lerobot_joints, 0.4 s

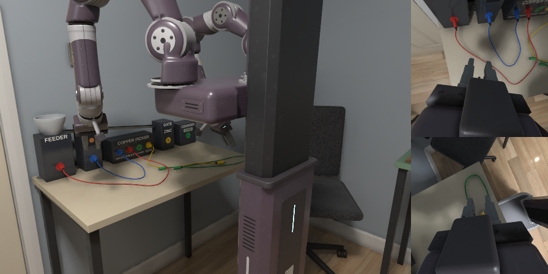R joints -12 54 36 110 84 -30 38, 249 -260 89, -15 -53 -83, -97 26 1, 26. L joints 31 21 62 98 -49 -36 -1, 395 274 164, 54 -19 -82, -33 -94 0, 27. Torso joints 802. Base. Camera -561 684 455, 69 -68 -26, -70 -71 0
{"right_j1.pos": -12.2, "right_j2.pos": 54.4, "right_j3.pos": 36.2, "right_j4.pos": 109.8, "right_j5.pos": 84.3, "right_j6.pos": -29.6, "right_j7.pos": 38.1, "right_grip.pos": 28, "left_j1.pos": 30.9, "left_j2.pos": 20.5, "left_j3.pos": 62.3, "left_j4.pos": 97.9, "left_j5.pos": -49.3, "left_j6.pos": -35.6, "left_j7.pos": -1.2, "left_grip.pos": 28, "t1.pos": 801.7, "forward.pos": 0.0, "left.pos": 0.0, "turn_left.pos": 0.0}

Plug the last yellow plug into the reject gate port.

{"right_j1.pos": -13.3, "right_j2.pos": 62.8, "right_j3.pos": 18.7, "right_j4.pos": 110.7, "right_j5.pos": 118.1, "right_j6.pos": -26.4, "right_j7.pos": 19.3, "right_grip.pos": 28, "left_j1.pos": 30.9, "left_j2.pos": 20.6, "left_j3.pos": 62.3, "left_j4.pos": 98.0, "left_j5.pos": -49.4, "left_j6.pos": -35.6, "left_j7.pos": -1.1, "left_grip.pos": 28, "t1.pos": 801.6, "forward.pos": -0.1, "left.pos": 0.0, "turn_left.pos": 0.0}
